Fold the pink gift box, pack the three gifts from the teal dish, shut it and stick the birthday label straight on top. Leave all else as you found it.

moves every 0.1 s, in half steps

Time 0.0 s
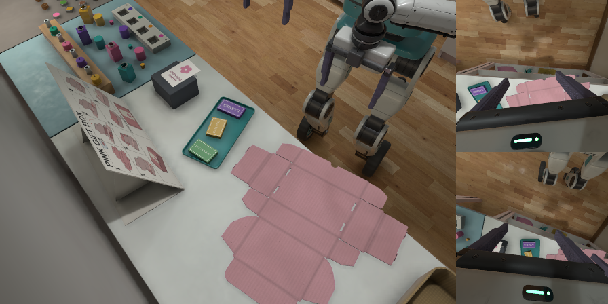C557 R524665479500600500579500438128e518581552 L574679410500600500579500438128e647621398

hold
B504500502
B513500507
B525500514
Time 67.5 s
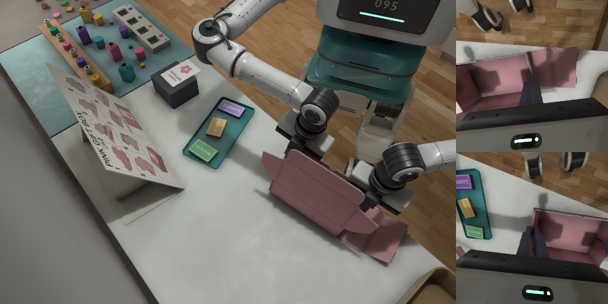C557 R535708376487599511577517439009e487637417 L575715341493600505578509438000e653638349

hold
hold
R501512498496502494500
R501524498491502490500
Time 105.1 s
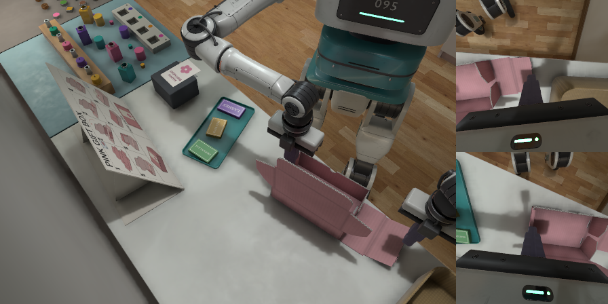C557 R535710374502600498579497438000e479642427 L603714320500600501578501438000e670634351

R499518502495500492500 L524522481
L512514490
hold
hold
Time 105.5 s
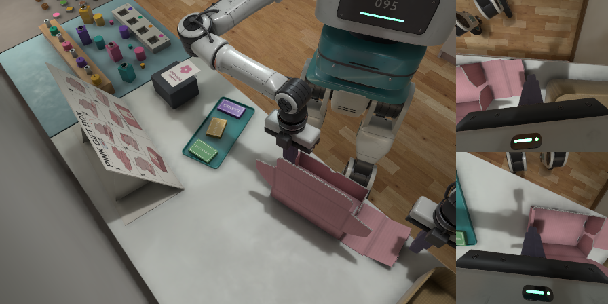C557 R535710374506600495578492438000e477642430 L606717318500600501578500438000e672636351

hold
hold
hold
L496500499
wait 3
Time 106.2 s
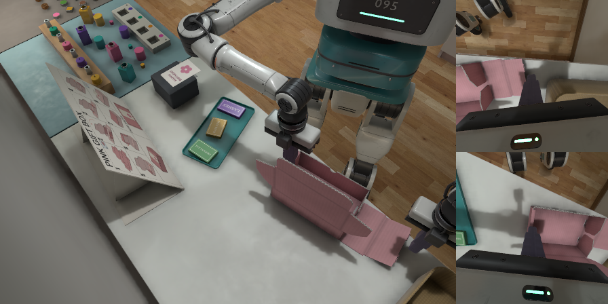C557 R535710374506600495578492438000e477642430 L606717318500600501578500438000e671636351

L480492514497500503510
L458482534494500506517
L442474549488500509500e492486497
L433470556488500509517e487480495
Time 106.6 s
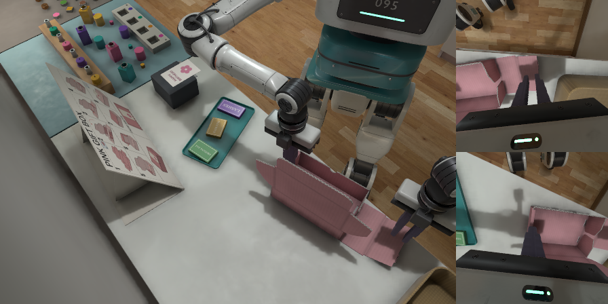C557 R535710374506600495578492438000e477642430 L596712326495600494578500438023e671634351

L423474559491500507500
L420484556494500506500
L425498547
L438516537
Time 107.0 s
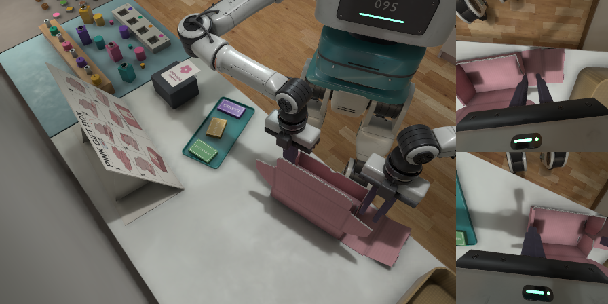C557 R535710374506600495578492438000e477643430 L579710338492599489578500438023e661632349

L463536521
L487552508
L498550499
L498540499
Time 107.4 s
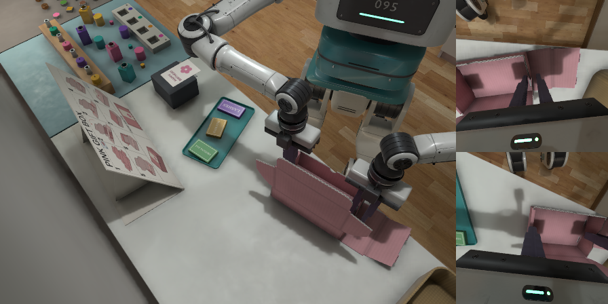C557 R535710374506600495578492438000e477643430 L576720340492599490578500438023e655637349

L498522499
hold
hold
L501500498500500500497
hold
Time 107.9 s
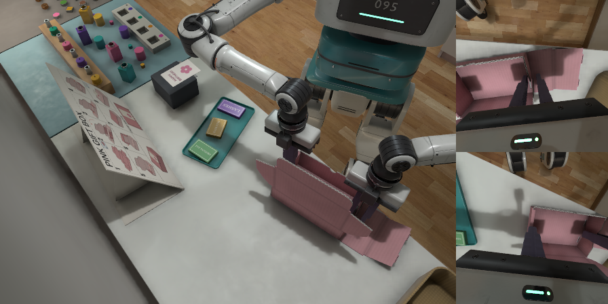C557 R535710374506600495578492438000e477643430 L576721340492599490578500438023e655639349

hold
hold
L499502497500500500497
hold
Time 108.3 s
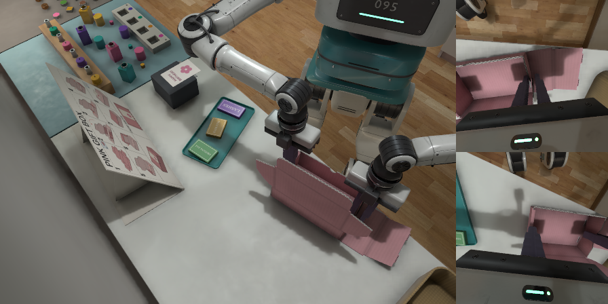C557 R535710374506600495578492438000e477643430 L576721340491599489578500438017e655639349

L500502500500500500497
hold
L500502500500500500497
hold
